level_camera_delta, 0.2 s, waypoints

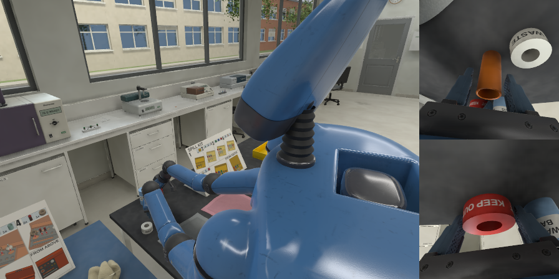R -341 813 1147, -48 85 21, -41 -1 -91, 84. L -286 782 923, -9 91 40, -98 0 -22, 54. Base. Camera 832, -1 39 92, 100 3 0

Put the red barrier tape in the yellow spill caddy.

R500500500500500500493 L500500500500500500493 B500500500
